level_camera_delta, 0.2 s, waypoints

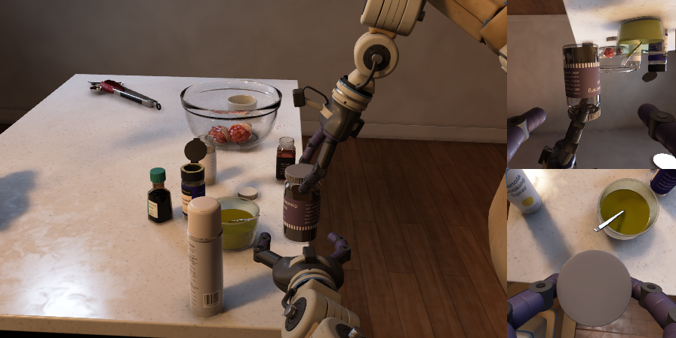R 91 417 842, -42 91 0, 1 0 100, 48, tips 0 -31 145, 0 33 146. L 75 453 707, -2 15 99, -100 0 -2, 85, tips 0 51 146, 0 -51 147. Camera 581, 1 43 90, 100 -1 0

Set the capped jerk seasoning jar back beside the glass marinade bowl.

R513502596500527500486t500534486i500451476 L500500499500500500499t500501500i500500500
